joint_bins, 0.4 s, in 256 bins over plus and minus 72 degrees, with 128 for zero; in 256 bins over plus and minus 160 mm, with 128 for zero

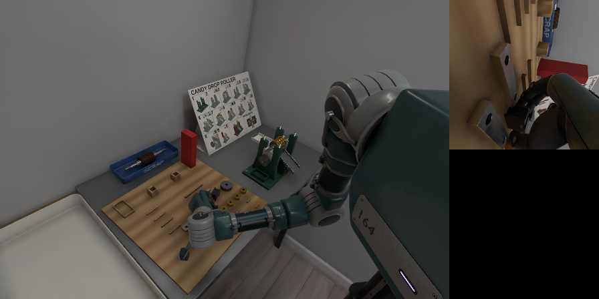R joints -17 12 -1 100 -49 -97 37, 248 -394 32, -62 -49 -61, 61 -79 0, 33, tips 15 22 124, 24 71 125, 7 71 125, -10 40 66, -21 39 60. Torso joints 846. Base. Camera 351 146 703, -18 -78 -60, -98 14 11

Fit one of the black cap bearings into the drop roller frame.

128 128 128 128 128 128 128 61 128 132 128 128 124 128 128 124 128 128 128 128 128 128 128 128 128 128 128
